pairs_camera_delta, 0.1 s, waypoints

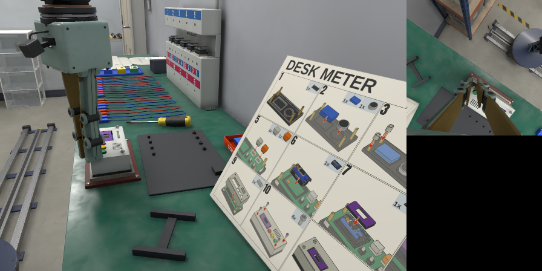R -229 25 607, -1 92 40, -72 -28 64, 15. Base. Camera 346, 1 -92 -40

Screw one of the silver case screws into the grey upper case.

position x=+9 y=+2 z=-3 rotation rx=+0.5 ry=-42.5 rz=-17.8 | base forward=+0 left=+0 turn_left=+0.0
